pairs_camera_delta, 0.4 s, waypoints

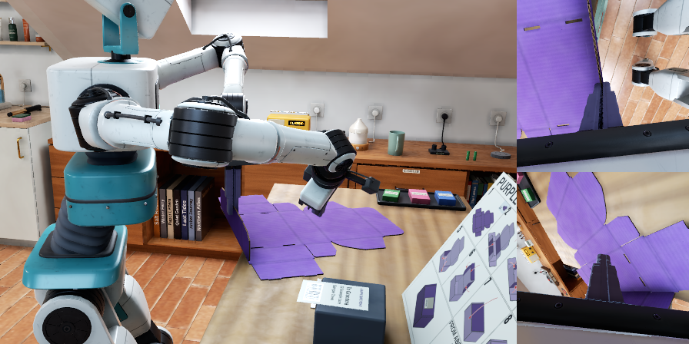R 134 83 1148, -1 47 88, -57 72 -39, 0. L -65 92 1295, -1 96 28, -97 5 -24, 2. Base. Camera 1350, 2 -96 -28

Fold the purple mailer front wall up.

R: position x=+19 y=-3 z=-19 rotation rx=+2.2 ry=+6.9 rz=+26.5 | L: position x=+15 y=+10 z=-34 rotation rx=+0.2 ry=-25.9 rz=-6.9 grip=-2 | base forward=+0 left=+0 turn_left=+0.0
